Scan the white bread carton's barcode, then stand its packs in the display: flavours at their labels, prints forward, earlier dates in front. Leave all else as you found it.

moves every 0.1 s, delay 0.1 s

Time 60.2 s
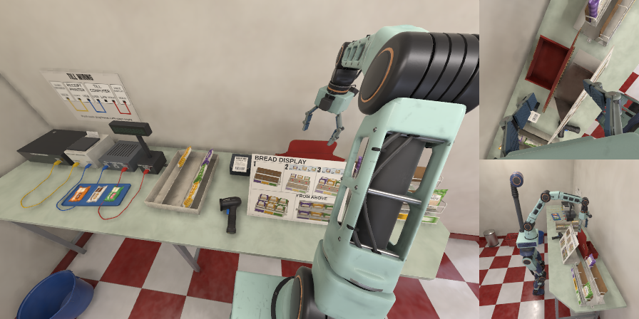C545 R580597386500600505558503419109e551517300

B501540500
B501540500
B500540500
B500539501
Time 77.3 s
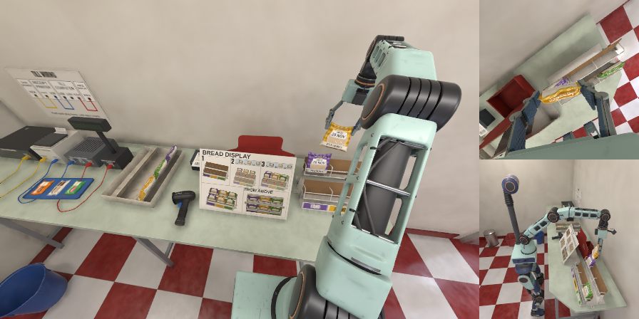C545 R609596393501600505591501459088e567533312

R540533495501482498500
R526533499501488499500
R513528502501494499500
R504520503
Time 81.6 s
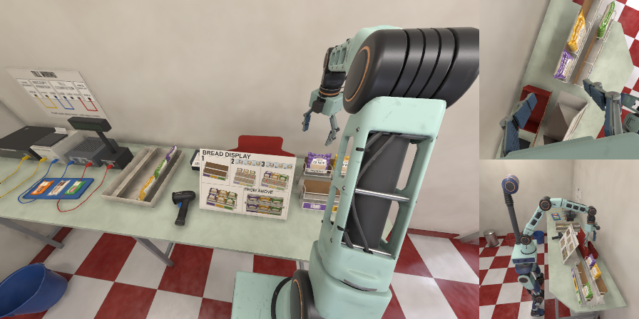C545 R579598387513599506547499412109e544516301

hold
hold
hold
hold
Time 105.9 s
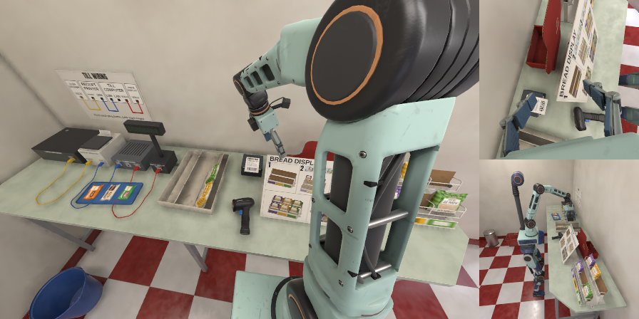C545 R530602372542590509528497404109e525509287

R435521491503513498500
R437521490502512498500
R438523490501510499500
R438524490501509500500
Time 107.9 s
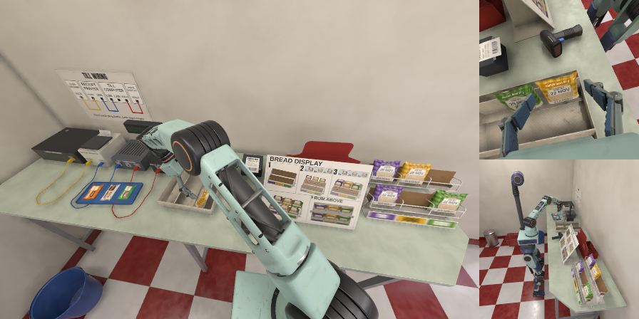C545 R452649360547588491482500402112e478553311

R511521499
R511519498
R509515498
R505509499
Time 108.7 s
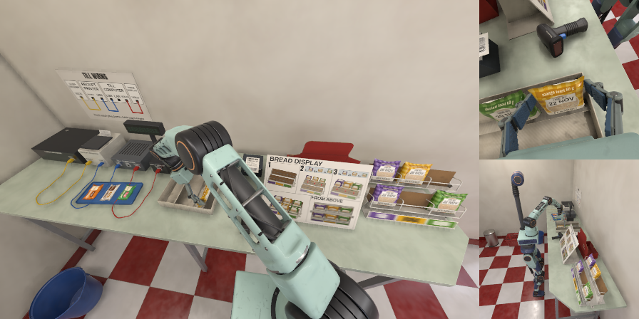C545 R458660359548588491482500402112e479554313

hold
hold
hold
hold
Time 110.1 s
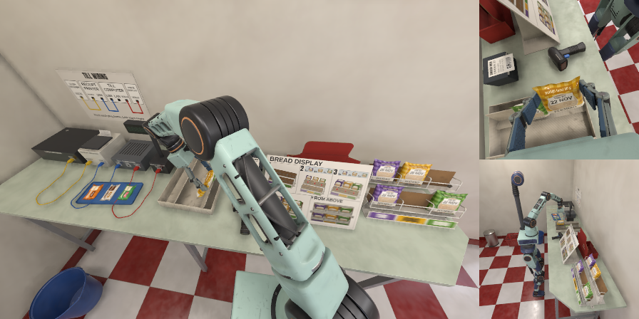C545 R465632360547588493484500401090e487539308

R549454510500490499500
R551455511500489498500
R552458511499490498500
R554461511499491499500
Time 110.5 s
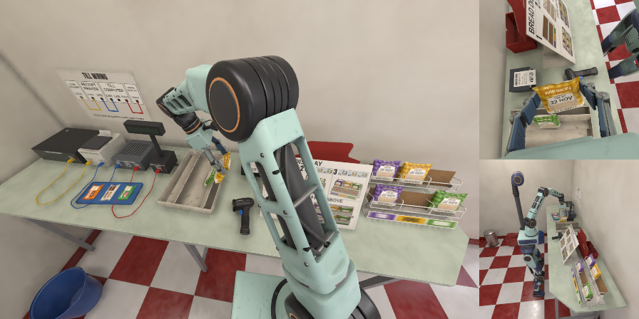C545 R486611364549587501500501400090e501523300

R557464511499491499500
R558467510498490499500
R560470510497491499500
R560473509496492500500
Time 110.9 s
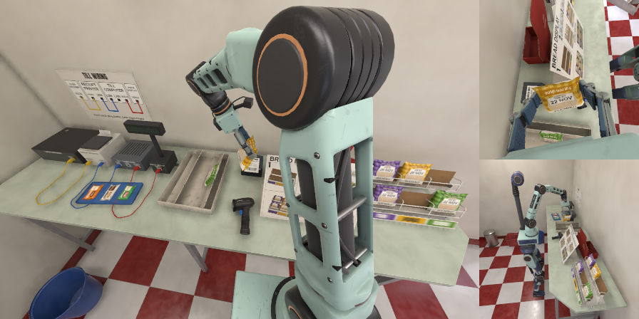C545 R511596368549587506515498401090e515513291

R561475509497492500500
R562476509497492500500
R563476509497492500500
R563477508497492500500
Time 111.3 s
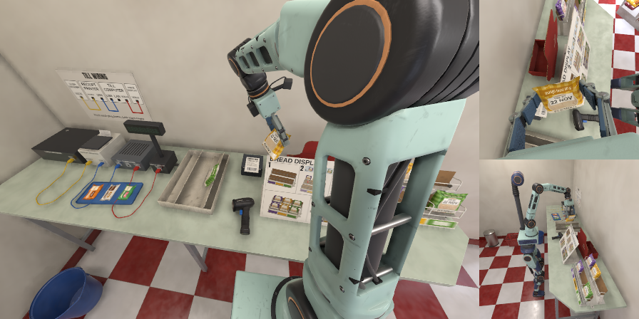C545 R538585372547588507527493404090e525508284

R564480506497491500500
R565482504497491500500
R567486503497492500500
R566490502498492500500
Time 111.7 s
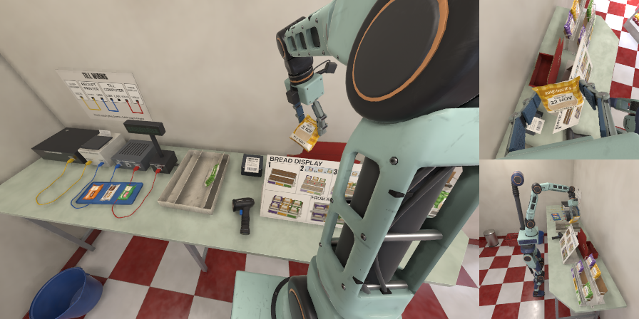C545 R567577374545589509539489409090e533506281

R566494499499491500500
R567496497501490499500
R568500495503490499500
R566504493504490499500
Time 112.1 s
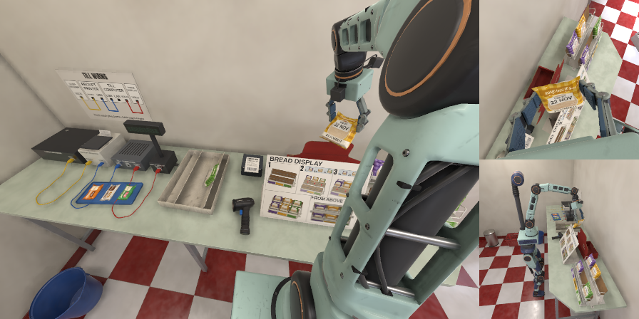C545 R596575373543589514551489415090e539506280

R566507490504490499500
R564511489504491499500
R564515488505491499500
R564517487505490500500
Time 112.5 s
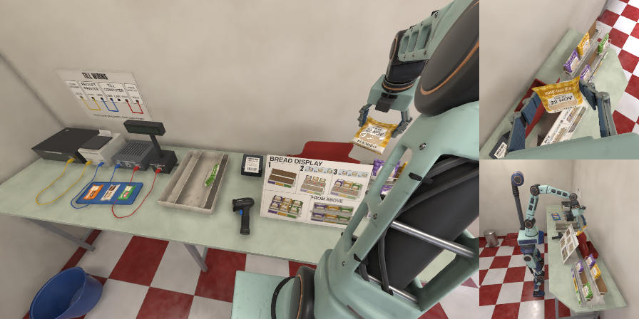C545 R625578369541588525563493423090e546507279

R563518485504490500500
R562518486504491499500
R562519486505491499500
R563521486505490499500
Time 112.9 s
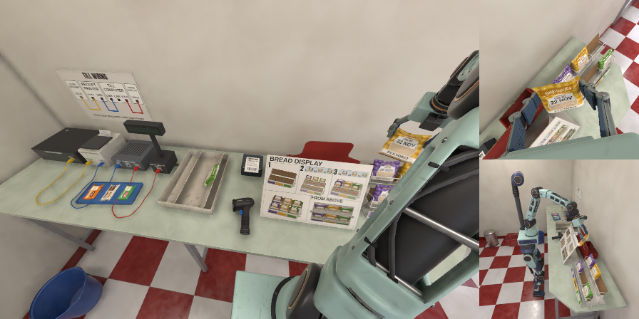C545 R652586362537586536574497432090e559510281

R560527486505488500500
R557534487504485500500
R551542489504482499500
R543548491503481499500e559542486
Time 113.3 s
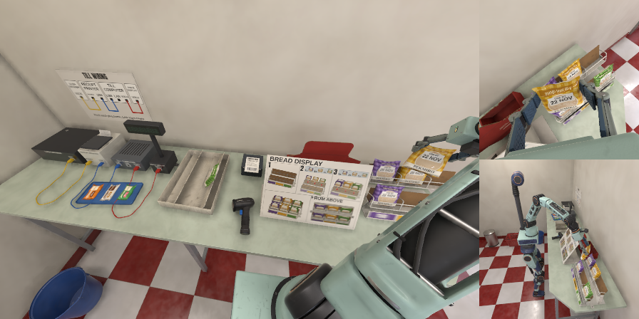C545 R678599356529584547586500448090e581520280

R537553492503479499500e558550486
R533555493503478499500
R524554497503483499500
R515547501502489500500
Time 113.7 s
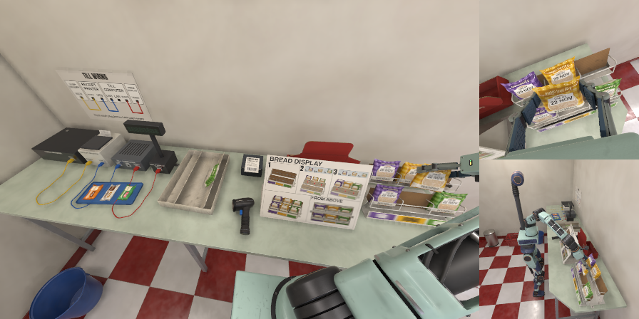C545 R694622352513582556597500477090e606542276

R507534504
R503524504500499499500
R500511503500500499500
hold
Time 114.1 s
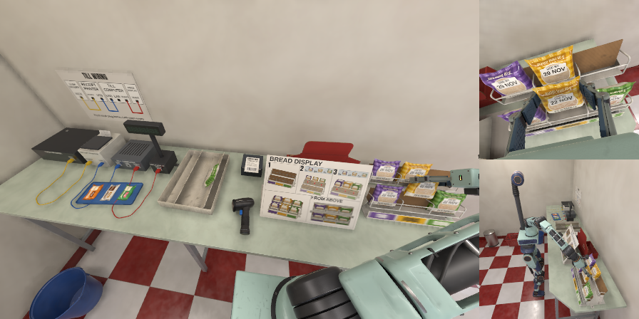C545 R697635353509581558599500484090e614557276

hold
hold
R499506498
R499513497501500500500
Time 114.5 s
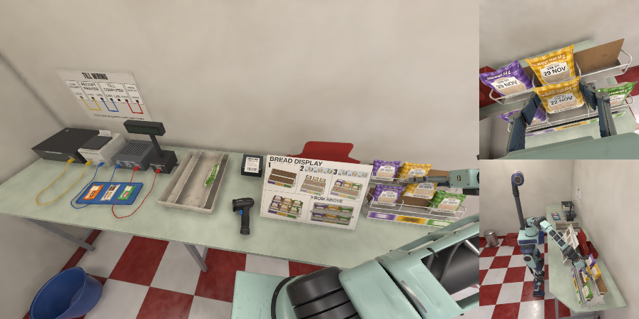C545 R697636353509581558599500484090e614557276

R499518495
R498520493
R498520492
R499521492
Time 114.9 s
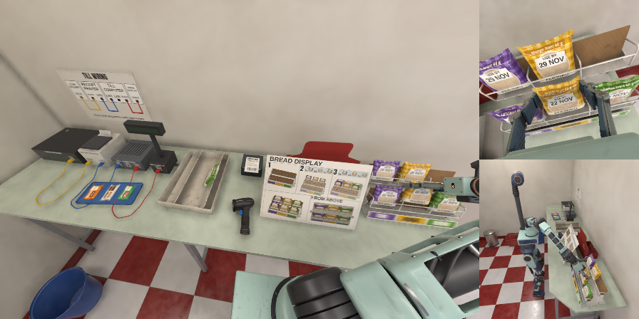C545 R697644350509581558599500484090e615558274

R499519493
R499515496500500500519
R499508498
hold
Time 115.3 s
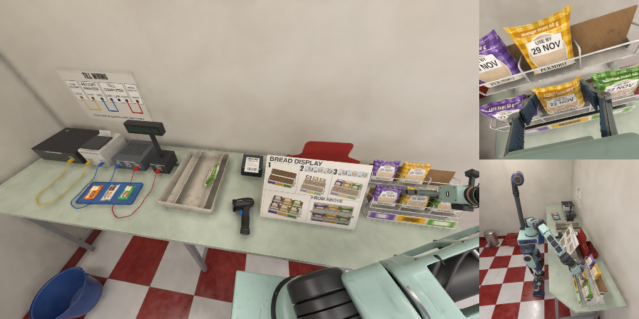C545 R697651348509581558599500484098e617561272

hold
hold
hold
R500493495
R498484489
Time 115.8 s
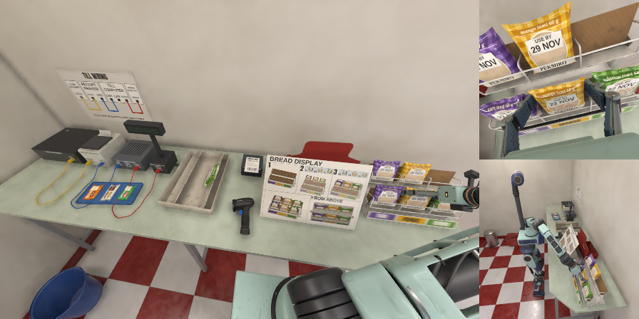C545 R696651348509581558599500484109e617561272

R495471482
R490463481499501500500
R480455489498506501500
R469452501497512502500
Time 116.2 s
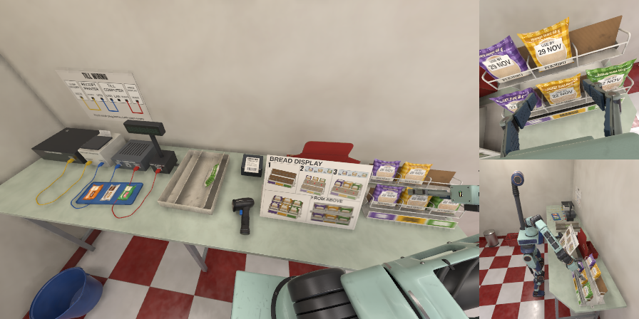C545 R694640341510581558599499483109e613550267

R461452513496516502500
R456453519495517502500
R453456521495516502500
R450459521495515502500
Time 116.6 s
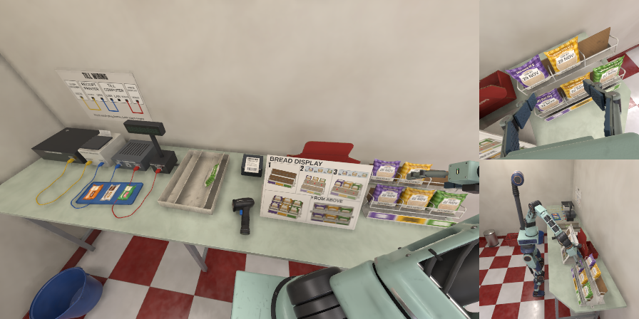C545 R678619345521584551593500462109e593526271

R446465522495514502500
R444470523495512502500
R442475523495510502500
R440478524495509502500
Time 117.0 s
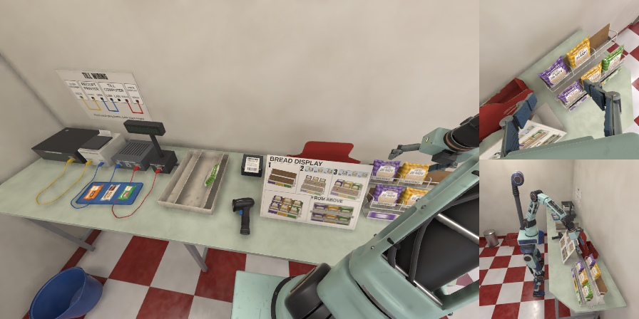C545 R656604354528587541583499444109e569513277

R439480524495508502500
R438481524495508502500
R439484522496508502500
R436486521496509502500
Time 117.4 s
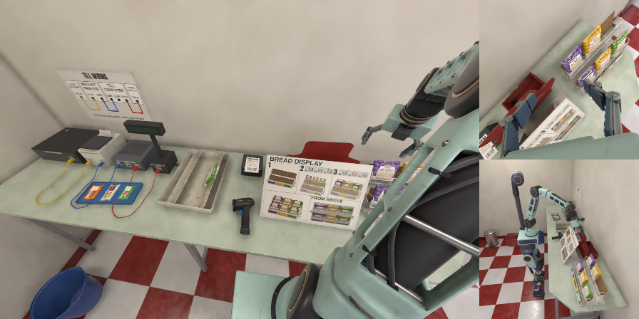C545 R629595364531590531574497433109e553508279

R435490519496509502500
R435492517496509502500
R433496515497511503500
R433499513499514503500
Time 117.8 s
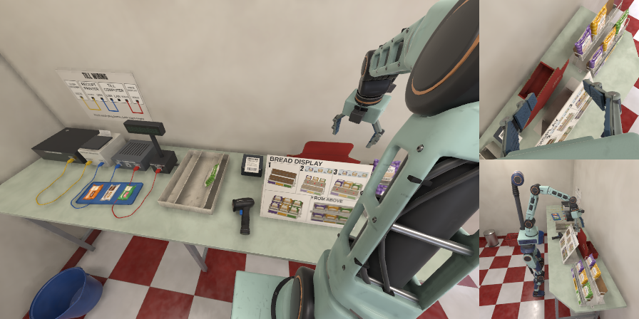C545 R601590373532592522565495424109e544506279

R432503511500516503500
R432506509500517504500
R434510506500517504500
R433512505500517503500
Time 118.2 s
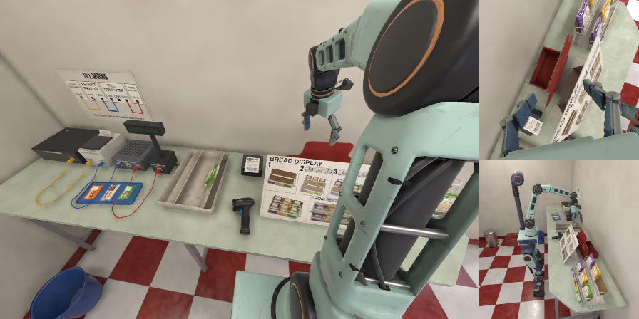C545 R572590378532594514546497411109e537507283

R434514504500516503500
R433515504501516504500
R435517504501517504500
R435518504500517504500
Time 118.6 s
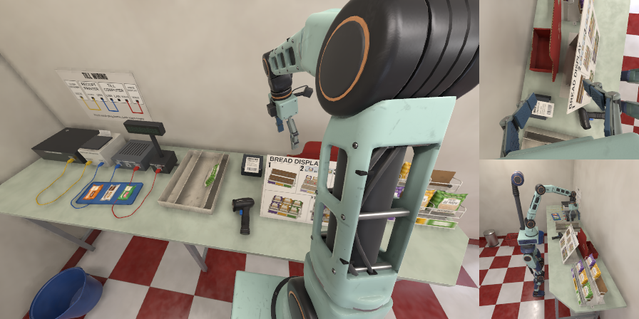C545 R543596380531595506522499402109e529510290

R435521505500514503500e481516524
R436522506500511503500
R438524507500508503500
R438526508501506502500
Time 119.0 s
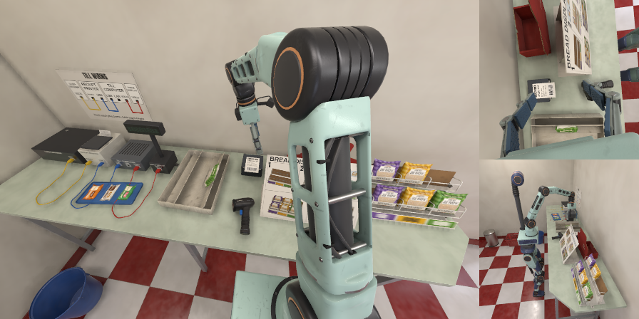C545 R514605382527596500500500400109e520517301

R438528508501505502500
R439529508500505502503
R440530509500505502500
R442531509501505502500
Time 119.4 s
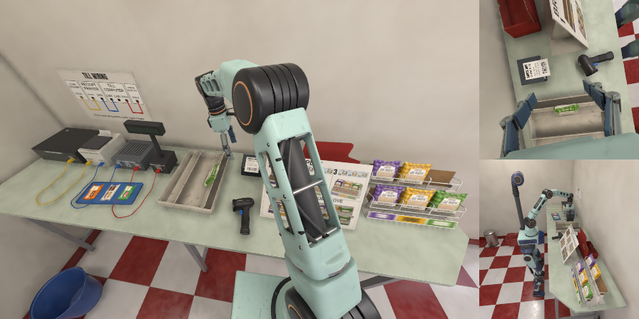C545 R487617386525597497491500400109e506529311

R444532508501506502500
R448535508501506502500
R465541506
R484543503501501502500
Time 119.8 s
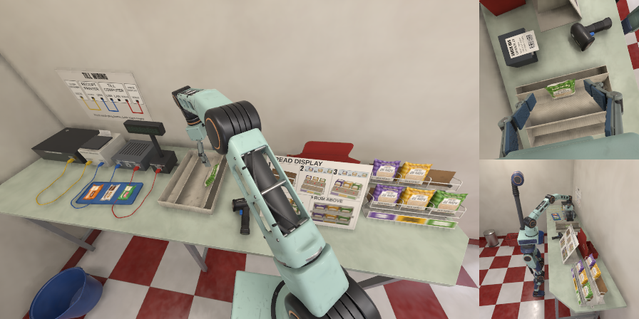C545 R463631389523597495482500402112e492548319

R497535501
R502523501
R502512500
hold
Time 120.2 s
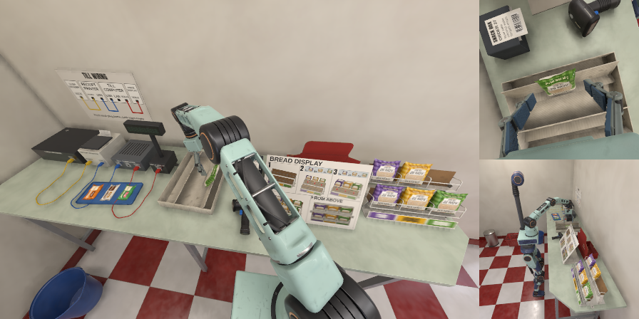C545 R459646390522597496481500402112e489556321

hold
hold
hold
R504508500500500499500
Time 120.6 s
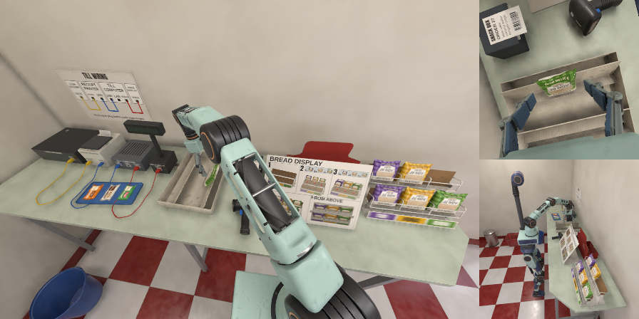C545 R459647390521598496481500402112e489555321

R508515500
R511521499
R512521499
R511520499
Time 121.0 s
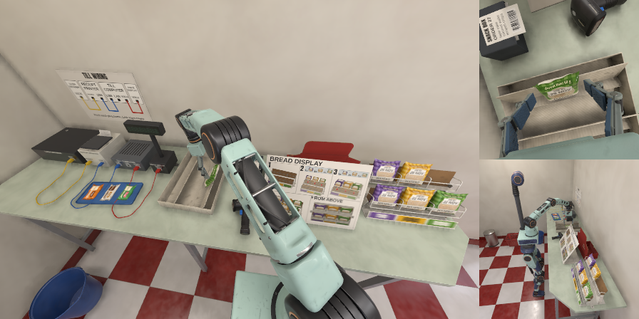C545 R462652390522597496481500402112e490556322

R508516499
R505509499e504501504
R502502500500500500500
hold
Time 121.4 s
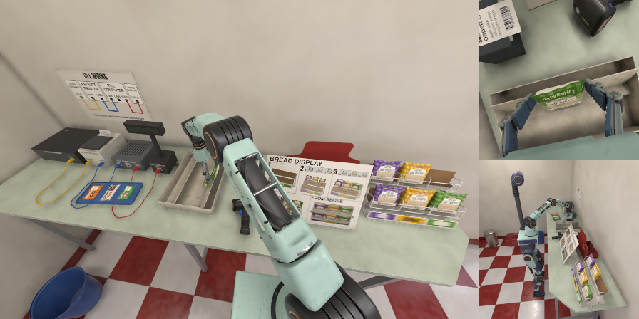C545 R465659389522597496481500402112e491557323

R499500500500500500477
hold
hold
hold
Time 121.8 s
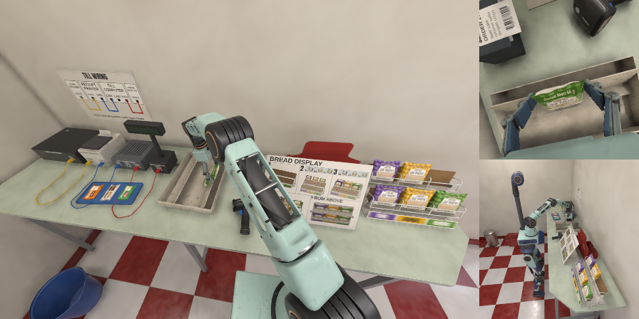C545 R465659389522597496481500402102e492557323

hold
hold
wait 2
R502493499
R504484499
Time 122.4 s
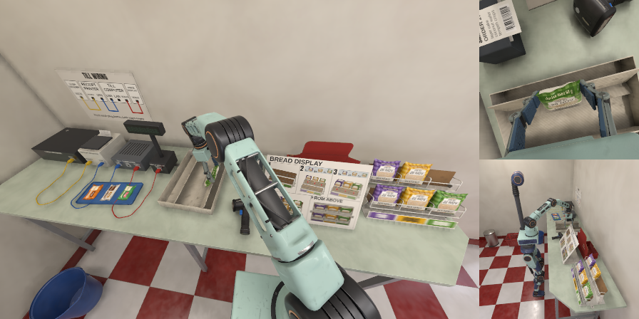C545 R465659389522597496481500402090e492557323

R505471499
R506461500
R508450500
R512444500
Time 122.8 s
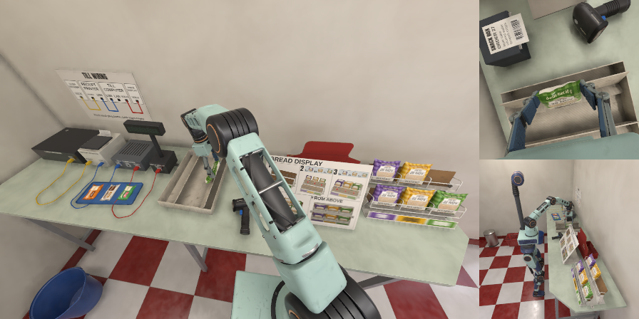C545 R467648389522597496481500402089e494550321

R525445501499497500500
R539451501499494499500
R547455501500494499500
R548456501500494499500
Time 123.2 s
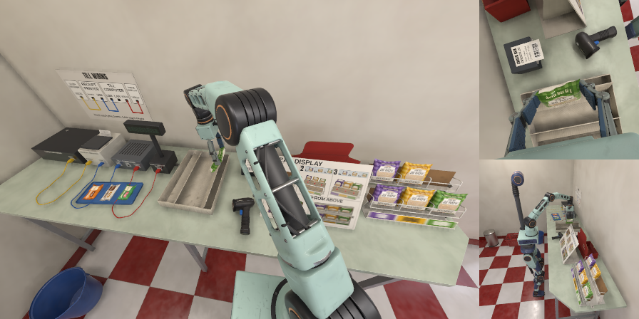C545 R478625389523597497486500401089e501537315

R548457501499494499500
R550458501499494499500
R552461501499494499500
R554463501499493499500
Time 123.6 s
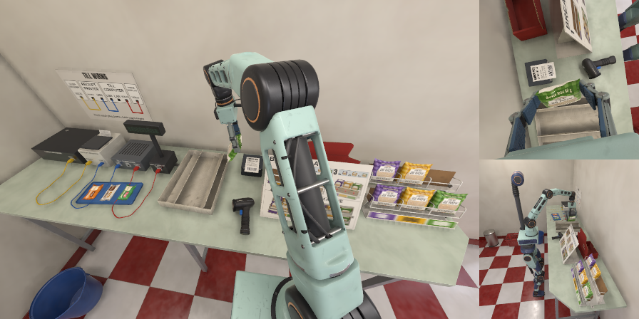C545 R499606389523597499495500400089e513525308

R555467501499489499500
R557470501499485499500
R558473501499482499500
R559476501499480499500
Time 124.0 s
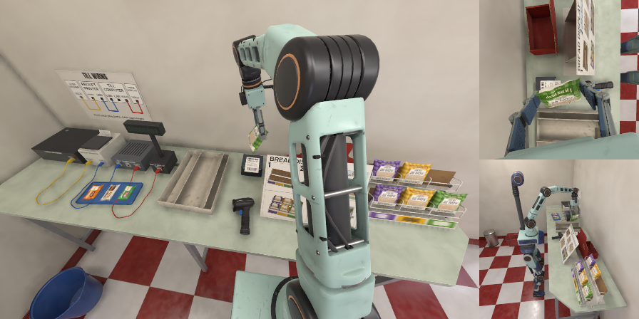C545 R524591389524597502512499401089e524517302

R561479501499480499500
R561481500498480499500
R556484500499481499500
R547487501499484499500e520497494
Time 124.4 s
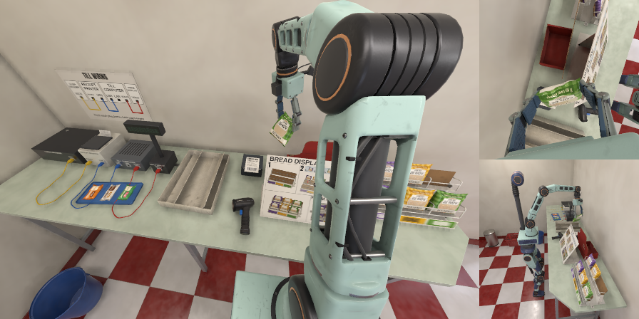C545 R550582389523597508541497409089e534513296

R533490500499489499500
R522494500499493499500
R510497500
R503499500500499499500
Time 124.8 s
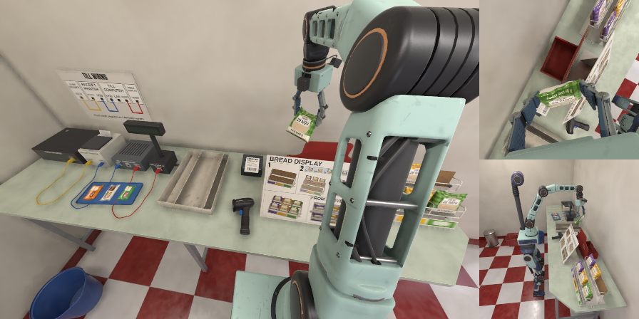C545 R565578389522597511557496418089e540513295

hold
R499500500
hold
hold
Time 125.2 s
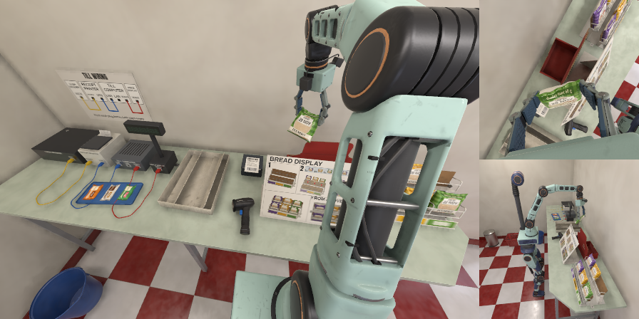C545 R566578389523597511558496419089e540513295

hold
hold
hold
hold
